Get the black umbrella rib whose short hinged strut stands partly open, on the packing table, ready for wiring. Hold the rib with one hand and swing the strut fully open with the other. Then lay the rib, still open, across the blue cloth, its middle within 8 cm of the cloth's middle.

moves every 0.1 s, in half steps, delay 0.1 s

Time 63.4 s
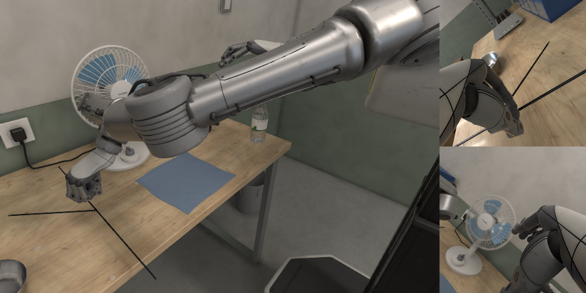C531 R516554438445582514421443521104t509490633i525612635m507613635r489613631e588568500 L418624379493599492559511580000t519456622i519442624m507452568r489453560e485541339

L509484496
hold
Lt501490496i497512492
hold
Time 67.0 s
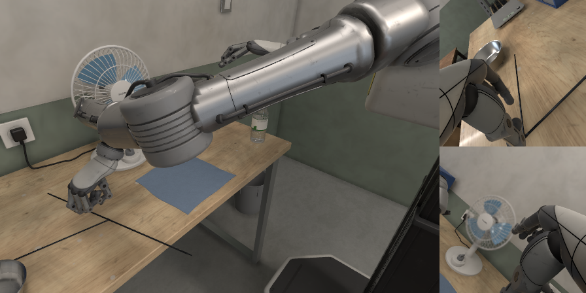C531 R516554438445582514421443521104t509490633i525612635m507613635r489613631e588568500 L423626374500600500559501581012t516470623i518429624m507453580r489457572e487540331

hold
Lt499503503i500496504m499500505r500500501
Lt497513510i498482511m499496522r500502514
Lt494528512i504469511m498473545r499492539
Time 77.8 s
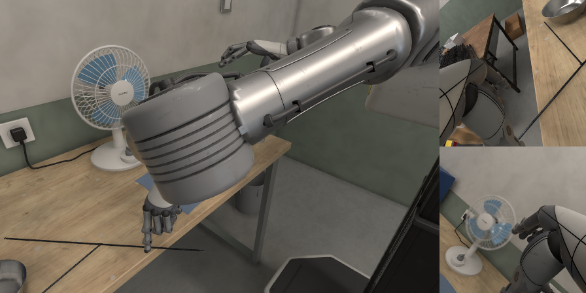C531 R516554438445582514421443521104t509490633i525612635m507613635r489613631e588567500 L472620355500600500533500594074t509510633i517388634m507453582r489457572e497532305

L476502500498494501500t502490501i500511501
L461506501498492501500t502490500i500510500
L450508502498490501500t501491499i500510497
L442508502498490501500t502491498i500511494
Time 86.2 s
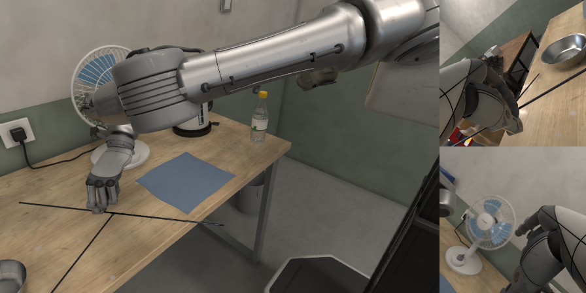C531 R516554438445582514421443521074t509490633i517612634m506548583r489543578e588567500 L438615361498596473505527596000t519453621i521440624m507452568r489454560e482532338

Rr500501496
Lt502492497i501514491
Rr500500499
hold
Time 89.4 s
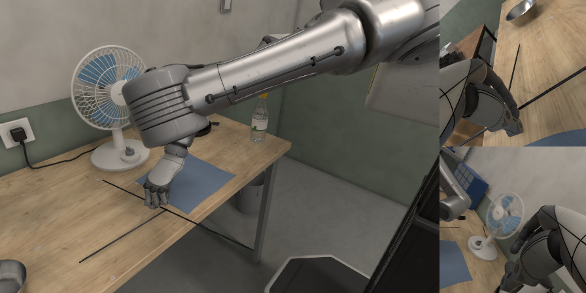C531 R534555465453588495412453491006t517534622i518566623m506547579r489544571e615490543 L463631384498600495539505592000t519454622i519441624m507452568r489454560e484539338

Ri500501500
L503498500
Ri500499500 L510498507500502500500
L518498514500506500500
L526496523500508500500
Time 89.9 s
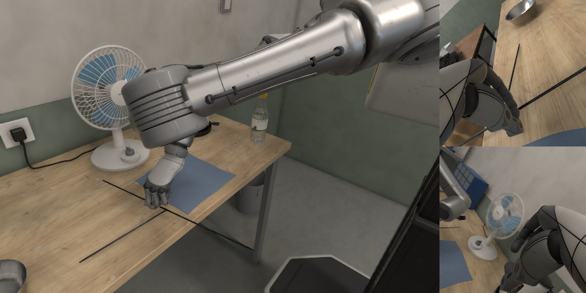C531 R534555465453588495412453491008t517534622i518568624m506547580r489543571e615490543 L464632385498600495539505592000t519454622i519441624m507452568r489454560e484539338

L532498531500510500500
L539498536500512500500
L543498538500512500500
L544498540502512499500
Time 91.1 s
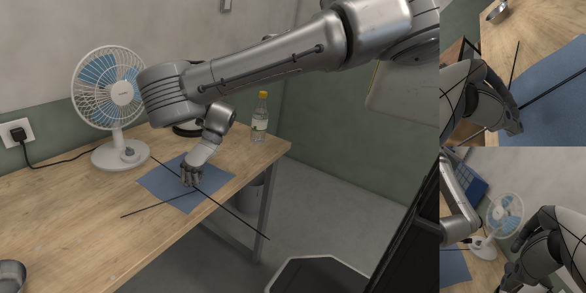C531 R534555465453588495412453491007t517534622i518567624m506547580r489543571e615490543 L485632409499600498560502580000t519454622i519441624m507452568r489454560e482542360

L521510529
L514512519500502500500
L509514513
L507514510
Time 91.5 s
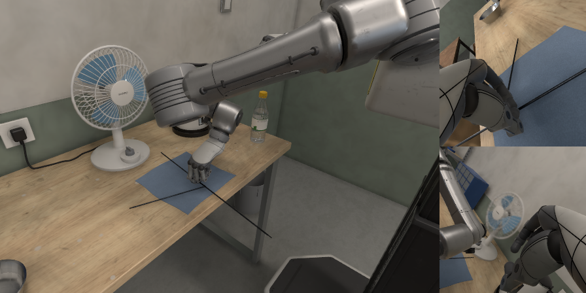C531 R534555465453588495412453491007t517534622i518567624m506547580r489543571e615490543 L489634416499600498563502578000t519454622i519441624m507452568r489454560e484545366

L507512507
L504506502
Lt502492497i502512493
Lt501497499i501505498
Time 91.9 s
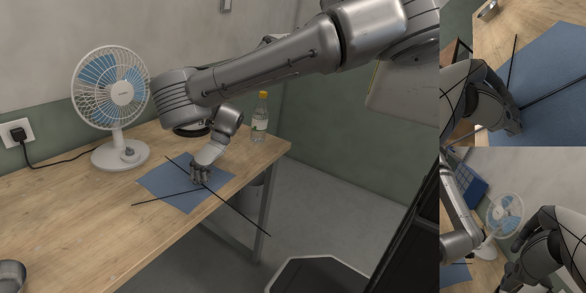C531 R534555465453588495412453491007t517534622i518567624m506547580r489543571e615490543 L490637418499600498563502578000t519455623i520441624m507452568r489454560e485547368

Lt500500499i500499500
Lt500501500
Lt500503500i500498500m500500502r500501502
Lt499507500i499495500m500501506r500501505
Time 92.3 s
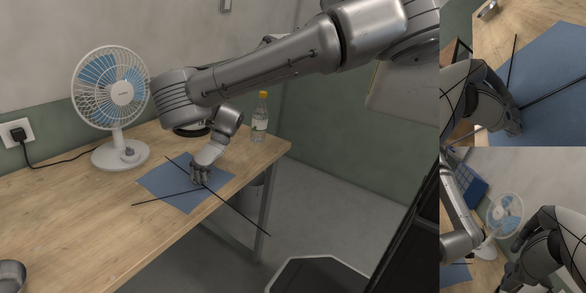C531 R534555465453588495412453491007t517534622i518567624m506547580r489543571e615490543 L490637418499600498563502578000t519455622i519440624m507452568r489454560e485547368

Lt499509500i499492500m500500506r500503507
Lt499507500m500500504r500502507
Lt499504500i499498500m500502505r500501506
Lm500502505
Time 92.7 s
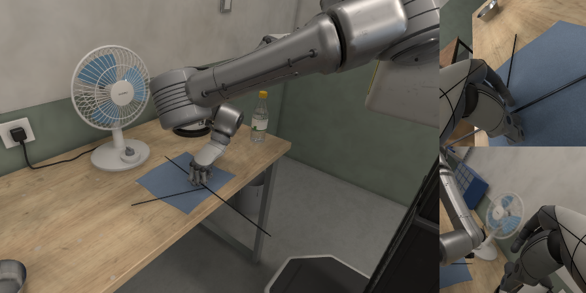C531 R534555465453588495412453491007t517534622i518567624m506547580r489543571e615490543 L490637418499600499563502578005t517464622i518433624m507452574r489457568e485547368

L503496500i500501500m500500505r500500502
L503482500m500499502r500500501e494484509
L500466500t500501500i500499500m500499501e487464512
L488452494498500501500t499505500i499495500e482456503
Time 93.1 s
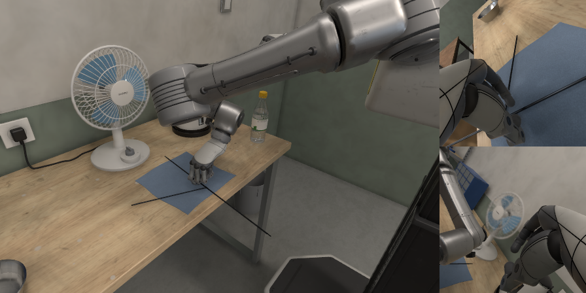C531 R534555465453588495412453491007t517534622i518567624m506547580r489543571e615490543 L490635418499600499563502578006t517465622i518433624m507454579r489457571e484545368

L475448486t499508500i499492500
L448462473497500502500t498510500i499490500m499500501
R500500497 L423480462495498504500t498511500i499490500
R493508490502496499500 L412488457494498505500t498511502i499490502
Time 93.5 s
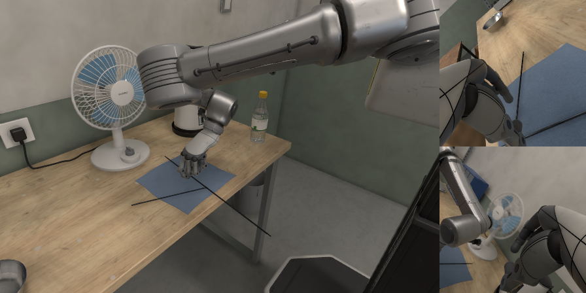C531 R534555465453588495412453491007t517534622i518567624m506547580r489543571e615490543 L482626414497600497563504578019t516474622i517423624m507453580r489457571e480536365

R483520483504492495500 L411490456495498506500t497511506i499489506
R470536472503488490500 L411490456495498506500t497512509i499489509
R462550461503482488500e438508476 L412490457494498505500t498510509i500490509
R454560454505478486500e428510468 L412490457494500505500t498512505i501494505
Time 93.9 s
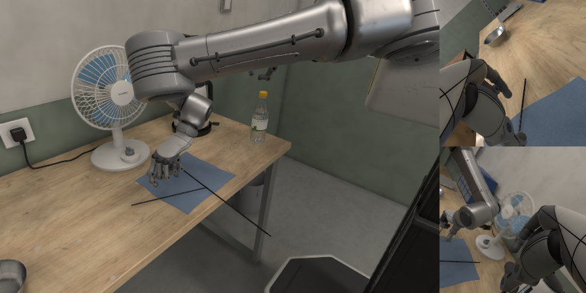C531 R529562460458591493411458484007t517534622i518567624m506547580r489543571e609491541 L462624404494600492561510578042t512489630i516408632m506453580r489457571e479530358

R449564450505478486500e423516462 L412490457495500506500t498511502i501491502
R448566449505478486500 L415490458495498506500t498510500i500489500
R448566449507476485500 L419490460495498506500t499509500i500491500
R448566449507476485500 L436490470t499509499i500490499
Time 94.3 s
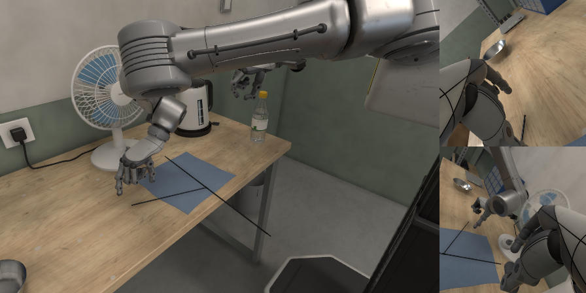C531 R518577449469595491411468467007t517534622i518567624m506547580r489543571e593495533 L442623395491599488560515579062t510502634i516396635m506453580r489457571e478526354

R448566449505476486500e428526441 L458492479498500504500
R449566450505476486500 L479494488
R449568450505476486500 L495496496
R450570452505478486500
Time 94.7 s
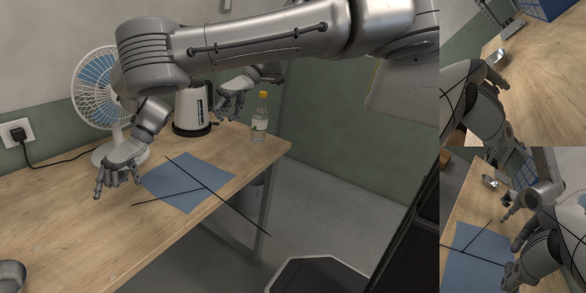C531 R506592438482598491416480450007t517534622i518567624m506547580r489543571e577499520 L433622390490599486560517578073t509510633i516388634m506453580r489457571e478525353

R452572451506478488500
R455574451509478489500
R457574454510478490500
R461572457509480491500
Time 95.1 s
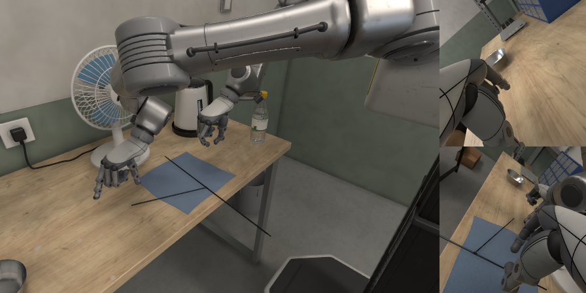C531 R496609428493600495424492435007t517534622i518567624m506547580r489543571e564507504 L433622391490598486560517578073t509510633i516388634m506453580r489457571e478525353

R466566460507482493500
R473550470506486495500
R483534480506490498500
R493516490
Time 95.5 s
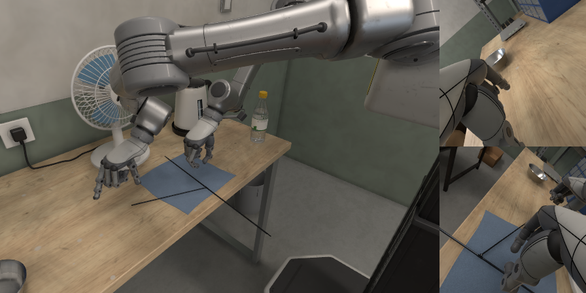C531 R488622420500600499433499426007t517534622i518567624m506547580r489543571e556516486 L433622391490598486560517578073t509510633i516388634m506453580r489457571e478525353

hold
hold
hold
R503498500500500500500
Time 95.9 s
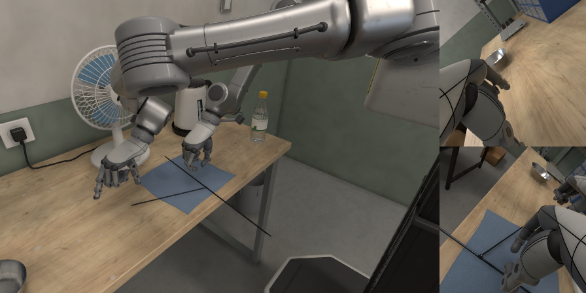C531 R488623419500600500434500425007t517534622i518567624m506547580r489543571e555517483 L434622391490598486560517578073t509510633i516388634m506453580r489457571e478525353

hold
hold
hold
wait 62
R506512498498502501500
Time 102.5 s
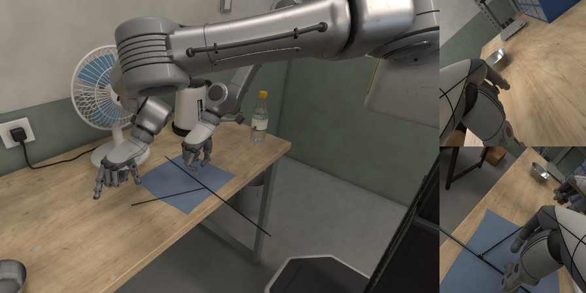C531 R488623419500600500434500425007t517534622i518567624m506547580r489543571e555517483 L433622391490598486560517578073t509510633i516388634m506453580r489457571e478525353

R509528496497506502500t500503499i500496498m500500499r500500499
R511540492497508502500t500501500i500498500m500499500r501500500
R513544491498510504500t500502499i500497499r500500499
R510540493498508504500t500506499i501494498m500500498r500500498
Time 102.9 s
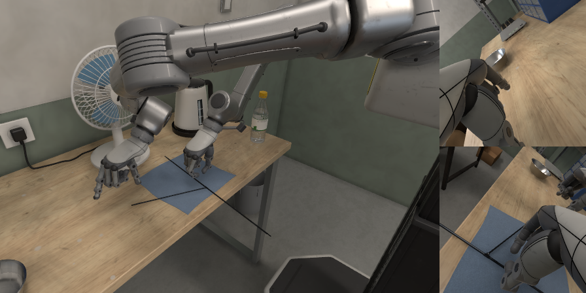C531 R489630418499600498430498428005t517535622i518566624m507547580r490543571e556524483 L433622391490598486560517578073t509510633i516388634m506453580r489457571e478525353

R506530498t500500501i500501500m500501501r500500501
R504524499t500499501i500502501r500500501
R504518499
R503508500
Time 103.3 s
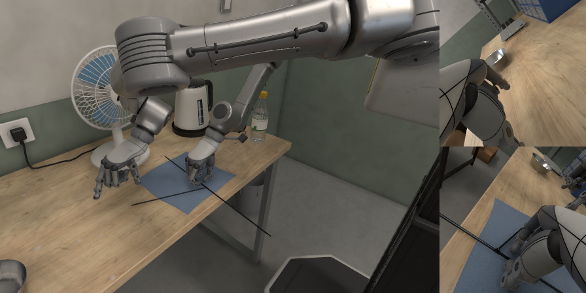C531 R490637417498600498429497430004t517536622i519566624m507547580r489543571e559533483 L433622391490598486560517578073t509510633i516388634m506453580r489457571e478525353

hold
Rt500499500
R503500500i499500500
hold
hold
Rt500499501
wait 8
Rt500498501
Ri500500501
hold
hold
hold
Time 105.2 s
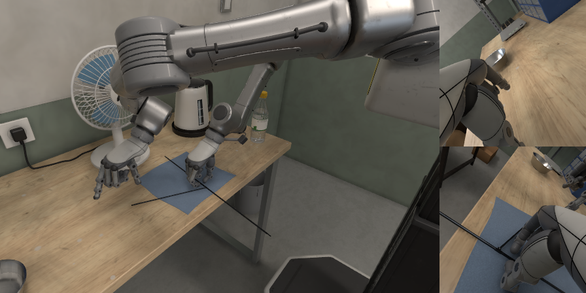C531 R490638417497600498429497430005t517536622i518566624m507547580r489543571e559534483 L433622391490598486560517578073t509510633i516388634m506453580r489457571e478525353

Ri499501500
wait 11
Rt499498502
hold
hold
hold
Rt499497501
hold
Ri500499500
hold
hold
hold
Rt499497501
hold
hold
R504504502t499497500
Rt500502500i500497500
Rt501504500i501495500
hold
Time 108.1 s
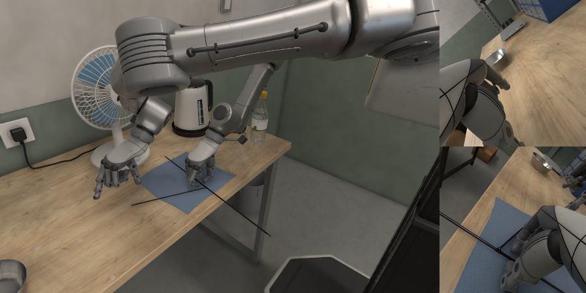C531 R490638417497600498428496430005t517535622i518565624m507547580r489543571e559534483 L433622391490598486560517578073t509510633i516388634m506453580r489457571e478525353

Rt501504500i501495500
Rt501504500i500495500
Rt501505500i499500500
Rt501505500
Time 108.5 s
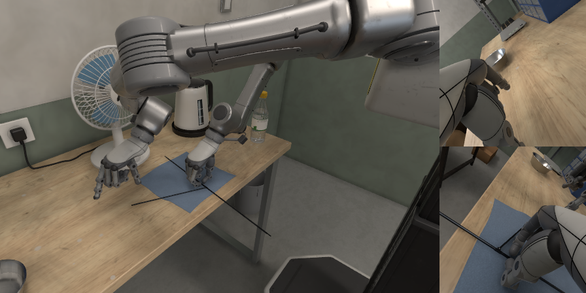C531 R489638417497600497428496430000t518540622i519561624m507547580r489543571e559534483 L433622391490598486560517578073t509510633i516388634m506453580r489457571e478525353

Rt501505500i500502500
hold
Rt500501500i500499500
Rt500504498i500494498m500499498r500500499
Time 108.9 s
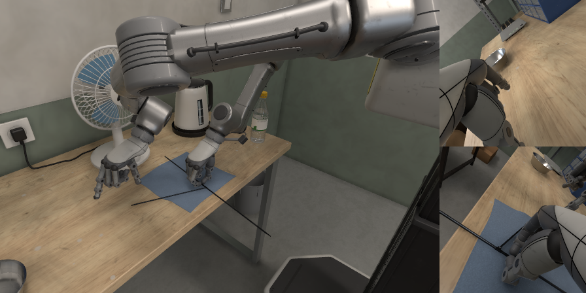C531 R490638418497600497429496430000t519544622i519562623m507548581r489543571e559534483 L434622391489598486560517578073t509510633i516388634m506453580r489457571e478525353

Rt501509496i502490496m500500496r500500497
Rt501511496i502489495m500500496
Rt500506498i501494498m500500497r500500497
Rt501507497i501493497m500500497r500500497
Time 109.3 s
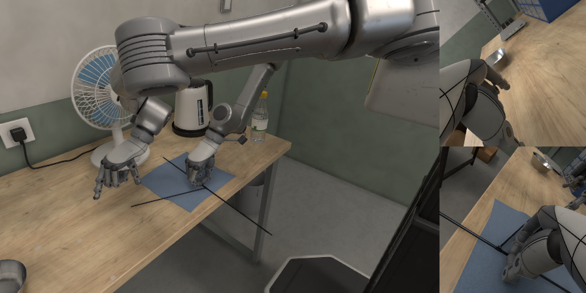C531 R490638417497600498428496430000t519545622i520559623m507547577r489543568e559534483 L433622391490598486560517578073t509510633i516388634m506453580r489457571e478525353

R503502500t500508497i501492497m500500497r500500497
Rt501509496i502491496m500500497r500500497
Rt501510496m500500497r500501497
Rt501511496i502490495m500500497r500501497
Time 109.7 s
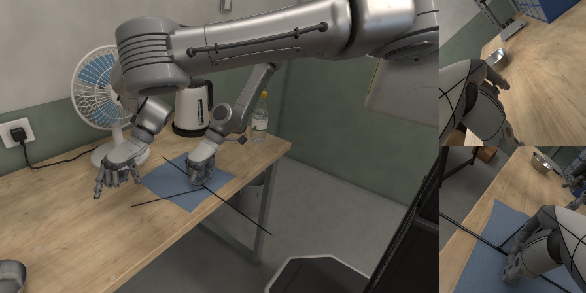C531 R490638417497600498428496430000t519545622i520559623m507547573r489544565e559534483 L433622391490598486560517578073t509510633i516388634m506453580r489457571e478525353

Rt501511496m500500497
Rt501511496m500500497r500501498
Rt501511495m500501498
Rt501511495m500501498r500501499
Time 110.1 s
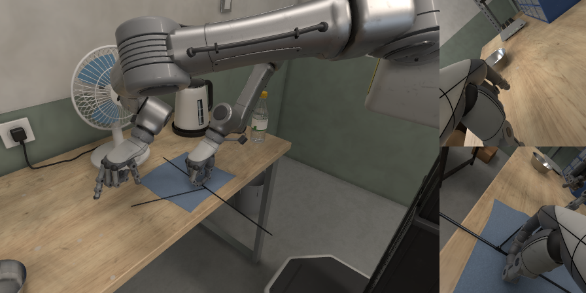C531 R490638417497600498428496430000t519546622i520559623m507547569r489545562e559534483 L434622391490598486560517578073t509510633i516388634m506453580r489457571e478525353

Rt501511495r500501499
Rt501511496
Rt501511496
Rt501511495
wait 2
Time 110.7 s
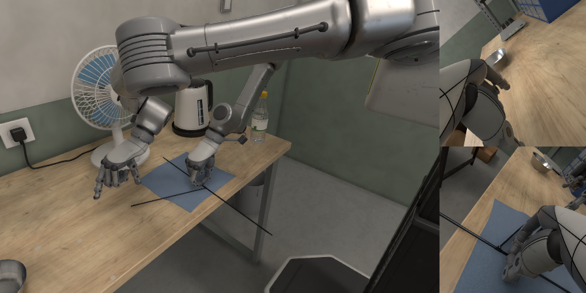C531 R490638417497600498428496430000t519546622i520559623m507548568r489546560e559534483 L434622391490598486560517578073t509510633i516388634m506453580r489457571e478525353

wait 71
L502500499
L499514496
L498528494
L495538494
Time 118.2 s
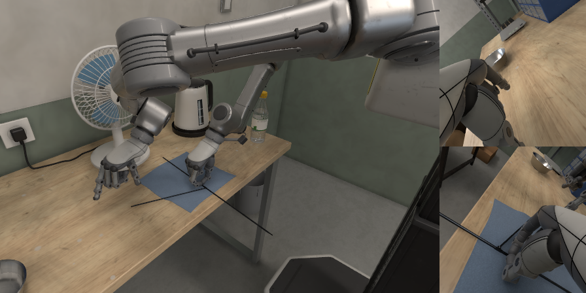C531 R490638417497600498428496430000t519546622i520559623m507548568r489546560e559534483 L433624390490598486560517578073t509510633i516388634m506453580r489457571e478526353

L497540492
L502530486
L509514481501498502500
L512504476
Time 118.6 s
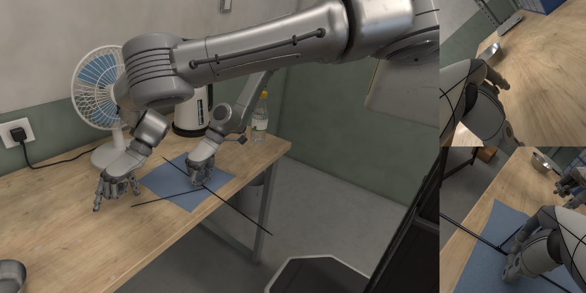C531 R490638417497600497428496430000t519546622i520559623m507548568r489546560e559534483 L432632388490598486560517578073t509510633i516388634m506453580r489457571e479531355

L513500471500498500500
L514498468500496500500
L515498467500496500500
L519498464500496500500
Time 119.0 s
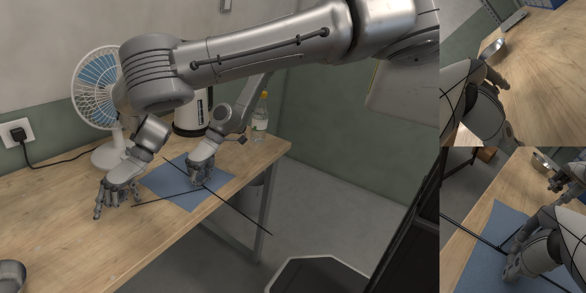C531 R490638417497600498428496430000t519546622i520559623m507548568r489546560e559534483 L435633382490599486558517580073t509510633i516388634m506453580r489457571e479530350

L523498461500496500500
L527498456499496498500
L532496455499496498500
L534496455500494500500
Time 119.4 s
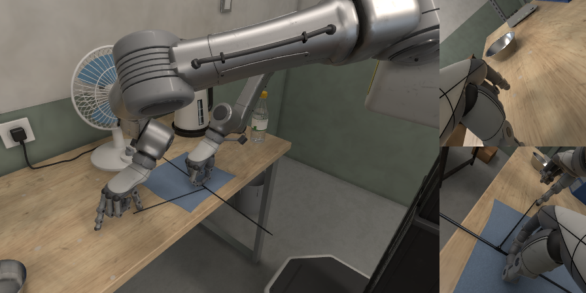C531 R490638417497600497428496430000t519546622i520559623m507548568r489546560e559534483 L439633374490599486556517581073t509510633i516388634m506453580r489457571e480528343

L537498456500494500500
L539498459500494500500
L541498461
L543498464499496498500
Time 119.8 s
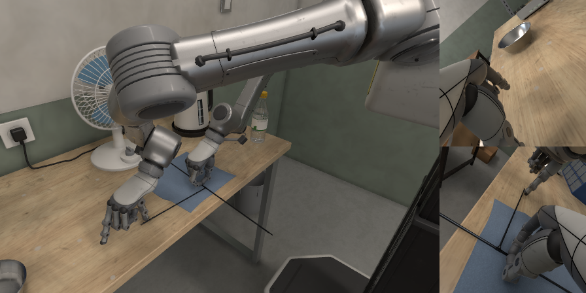C531 R490638417497600498428496430000t519546622i520559623m507548568r489546560e559534483 L447633364490599486552517584073t509510633i516388634m506453580r489457571e482526335

L544498466497494500500
L540498471500494500500
L534498478500496500500
L521500488
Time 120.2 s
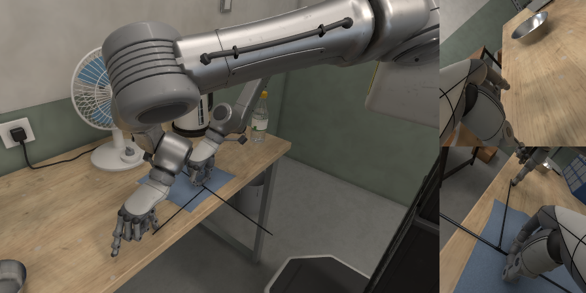C531 R490638417497600497428496430000t519546622i520559623m507548568r489546560e559534483 L455632357491598485549517585073t509510633i516388634m506453580r489457571e483525329

hold
L503498500
hold
hold
hold
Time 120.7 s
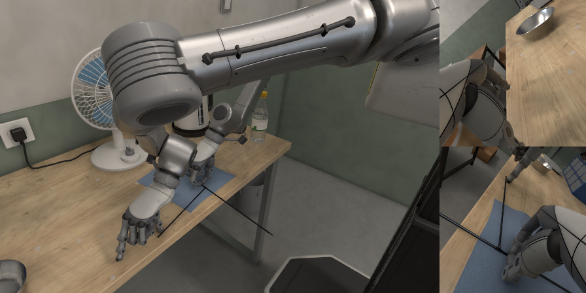C531 R490638417497600498428496430000t519546622i520559623m507548568r489546560e559534483 L458633355491598485549518586073t509510633i516388634m506453580r489457571e484525328

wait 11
L517498490500498500500
L534498483500496500500
L545498477500496500500
L552498477500496500500
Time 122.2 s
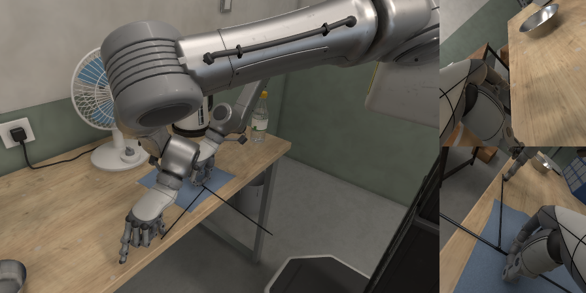C531 R490638417497600497428496430000t519546622i520559623m507548568r489546560e559534483 L461633353491598485547518586073t509510633i516388634m506453580r489457571e484524327

L556500479500494500500
L559500482500494500500
L559502487499494498500
L561504488499494498500
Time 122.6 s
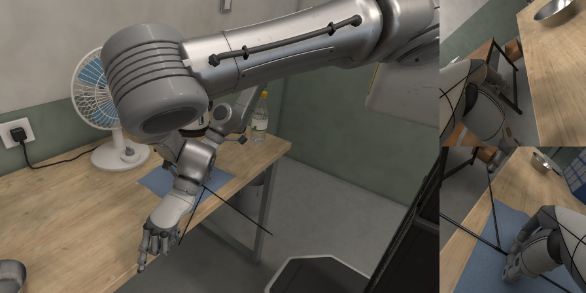C531 R490638417497600498428496430000t519546622i520559623m507548568r489546560e559534483 L473633349491598485544517588073t509510633i516388634m506453580r489457571e486525323

L560506494500496500500
L561506495500496500500
L562502500500494500500
L560500504
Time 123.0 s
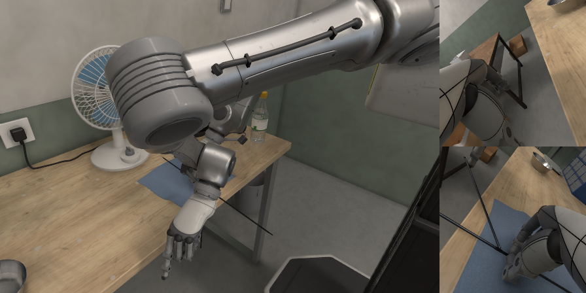C531 R490638417497600497428496430000t519546622i520559623m507548568r489546560e559534483 L485634347492598485541517590073t509510633i516388634m506453580r489457571e487528322

L556500506499496498500
L553500508499494498500
L550500511
L545498512500496500500
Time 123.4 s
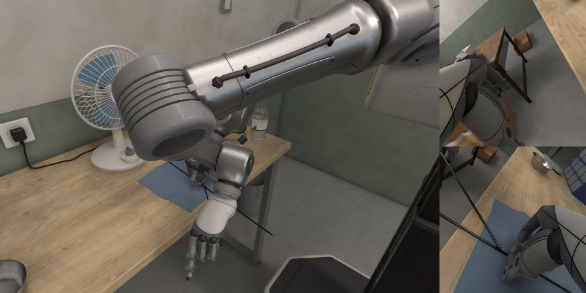C531 R490638417497600498428496430000t519546622i520559623m507548568r489546560e559534483 L498634348493599484538517591073t509510633i516388634m506453580r489457571e487533323

L540498511500496500500
L535500511
L531500512500498500500
L527498510
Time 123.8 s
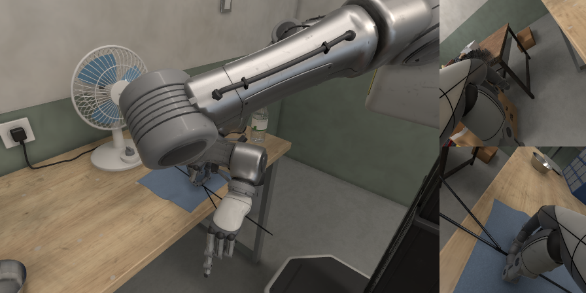C531 R490638417497600498428496430000t519546622i520559623m507548568r489546560e559534483 L506634350493599484536517592073t509510633i516388634m506453580r489457571e488538326

L524498510500498500500
L521498509
L519500509500498500500e497508517
L516500508e494504522
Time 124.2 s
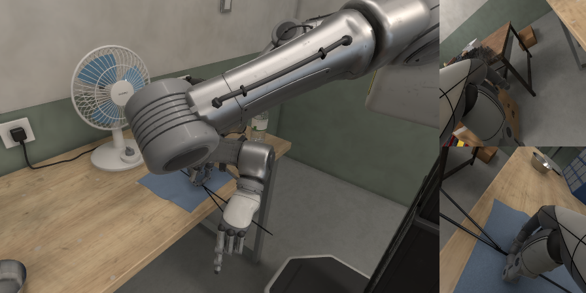C531 R490638417497600498428496430000t519546622i520559623m507548568r489546560e559534483 L511634352493599484535517592073t509510633i516388634m506453580r489457571e488541328

L516498508499498498500e494502522
L516498508e495502521
L515498507500498500500e495502521
L515498507e494502519
